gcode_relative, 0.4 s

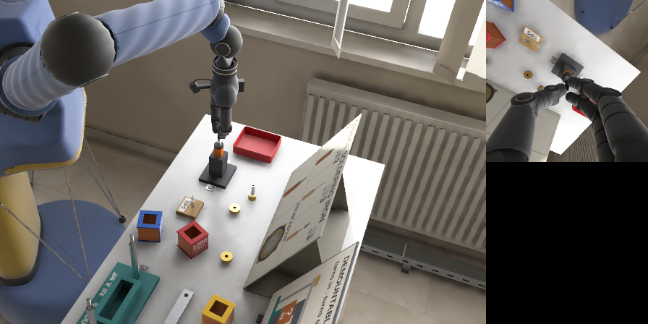R 566 -304 169, -1 -1 -100, -1 100 -1, 0, tips 0 -11 176, 15 10 178, -15 8 177. Camera 409 -1487 1182, 13 71 -69, 99 -13 5

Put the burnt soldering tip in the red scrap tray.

G91 G1 X0.3 Y0.1 Z13.3
M100 (thumb) 0.0 1.5 -1.2
M100 (index) 0.0 -2.3 -0.5
M100 (middle) 0.0 -2.1 -0.3
